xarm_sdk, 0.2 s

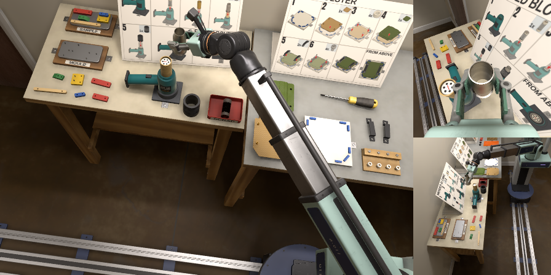R 677 -679 1009, 74 -40 -54, -48 -88 0, 40. Base. Camera 566 11 1860, -2 -40 -92, -99 -12 7
arm.set_servo_cartesian([676.8, -678.8, 1009.0, -179.7, -57.1, -29.0])
arm.set_gripper_position(355)
base.move(0.0, 0.0, 0.0)

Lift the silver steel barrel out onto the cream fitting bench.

arm.set_servo_cartesian([667.3, -694.2, 937.0, -180.0, -57.3, -28.9])
arm.set_gripper_position(12)
base.move(-0.1, 0.0, 0.0)
